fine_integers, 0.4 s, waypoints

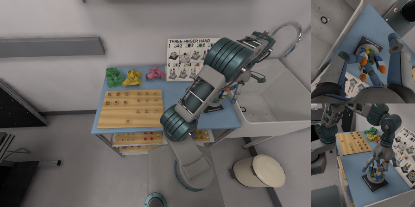R 468 -279 182, 0 0 -100, 8 100 0, 14, tips 0 -16 156, 98 0 156, 0 17 156, -98 0 156. Base. Head -2 57. Camera 10 161 731, 55 -2 -83, -3 -100 0
46760,-27860,18177,1251,31362,-59,1427,0,-1588,15586,9786,0,15602,0,1738,15629,-9825,0,15574,0,0,0,-334,9873

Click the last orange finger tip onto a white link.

46755,-27770,17157,1252,31368,-50,0,0,-81,14780,9765,0,15613,0,-909,13981,-9789,0,15592,11,-3,-4,-356,9854
